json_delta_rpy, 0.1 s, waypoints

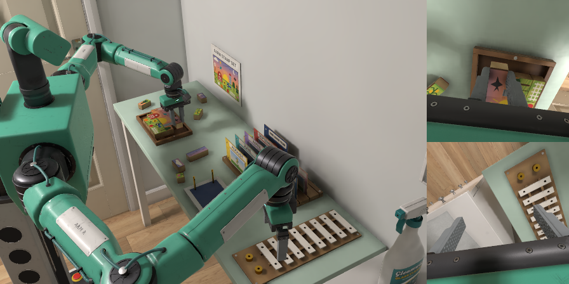R 601 -399 220, 0 0 -100, 0 100 0, 110. L 426 422 72, 1 0 -100, -95 -32 -1, 26. Base. Camera 393 -1112 1004, 9 82 -57, 99 -15 -6

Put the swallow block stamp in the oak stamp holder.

{"right": {"position": {"x": 0.0, "y": 0.6, "z": 0.2}, "rotation": {"roll": 0.0, "pitch": -0.1, "yaw": 0.0}}, "left": {"position": {"x": -1.6, "y": 0.3, "z": -17.1}, "grip": 0.15}, "base": {"forward": 0.0, "left": 0.1, "turn_left": 0.0}}
